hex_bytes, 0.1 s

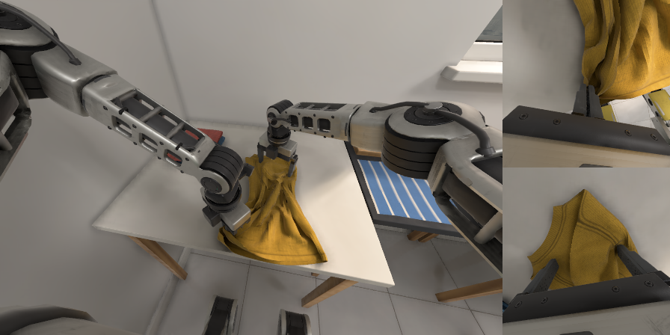R 86 421 435, 3 100 7, 81 2 -58, 110. L -60 402 203, -5 100 6, 69 8 -72, 2. Base. Camera 438, 0 70 71, 100 0 0

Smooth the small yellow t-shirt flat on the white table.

8008008008008008000027F47E58187DC7FA764FFF800800800
